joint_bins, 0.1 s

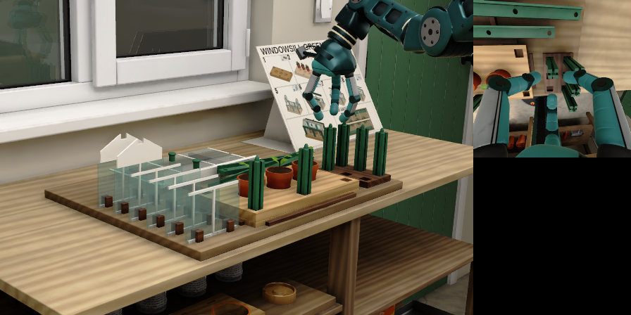R joints 62 48 56 35 -92 102, 393 -482 1063, -3 -11 -99, -94 -32 6, 41, tips 0 -29 152, 25 15 152, -25 14 152. Torso joints 832. Base. Camera 534 1150 1380, 4 -97 -25, -100 -5 3

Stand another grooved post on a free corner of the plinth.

128 128 127 128 129 127 71 128 128 128 128 128 128 128 128 128 128 128 128 128
